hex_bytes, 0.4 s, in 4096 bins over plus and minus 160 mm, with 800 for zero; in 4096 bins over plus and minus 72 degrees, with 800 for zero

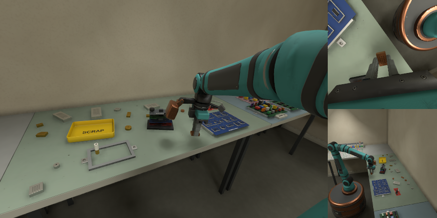R 175 376 561, -1 100 0, 4 0 -100, 24. Base. Camera 436, 4 44 90, 100 -8 0

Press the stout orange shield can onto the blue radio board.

CC24E37F57FD806A82FFF800800800
